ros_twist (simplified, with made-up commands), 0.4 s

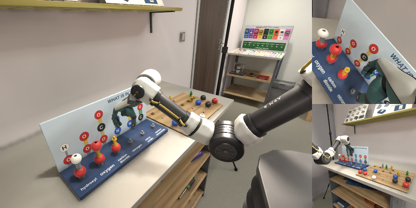R 583 -260 134, 0 1 -100, 100 -1 0, 47, tips 15 16 124, 24 78 125, 6 78 126, -10 40 65, -21 39 59. Base. Camera 280 228 520, 29 -84 -46, -95 -32 -2

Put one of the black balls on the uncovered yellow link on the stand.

twist: {linear: {x: -0.089, y: -0.128, z: -0.003}, angular: {x: 0.00, y: 0.00, z: -0.68}}
gripper: {position: 0.047}
thumb: {thumb_x: 0.000, thumb_y: 0.000, thumb_z: 0.000}
index: {index_x: 0.000, index_y: 0.000, index_z: 0.000}
middle: {middle_x: 0.000, middle_y: 0.000, middle_z: 0.000}
ring: {ring_x: 0.000, ring_y: 0.003, ring_z: 0.000}
little: {little_x: 0.000, little_y: 0.000, little_z: 0.000}
cmd_vel: {linear: {x: 0.000, y: 0.000}, angular: {z: 0.000}}
